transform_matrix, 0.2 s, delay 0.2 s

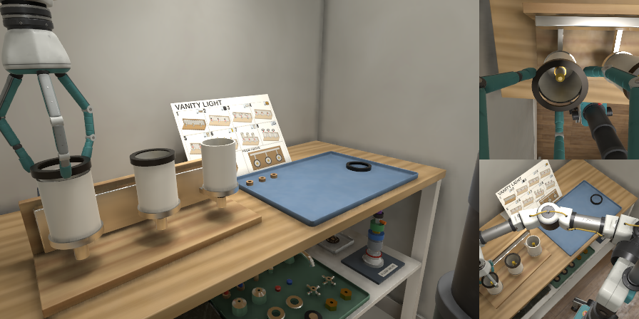R 569 222 228, 1 0 -100, -62 -79 -1, 80, tips 0 -45 199, 42 24 199, -41 24 199. Base. Camera 36 349 369, 66 -69 -30, -73 -68 -3
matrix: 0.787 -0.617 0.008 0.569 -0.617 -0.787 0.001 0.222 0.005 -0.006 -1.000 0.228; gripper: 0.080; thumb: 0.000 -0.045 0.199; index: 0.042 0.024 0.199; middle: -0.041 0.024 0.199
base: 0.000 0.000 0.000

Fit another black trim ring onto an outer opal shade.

matrix: 0.787 -0.617 -0.001 0.568 -0.617 -0.787 -0.003 0.221 0.001 0.003 -1.000 0.228; gripper: 0.066; thumb: 0.000 -0.032 0.198; index: 0.023 0.015 0.197; middle: -0.022 0.013 0.196
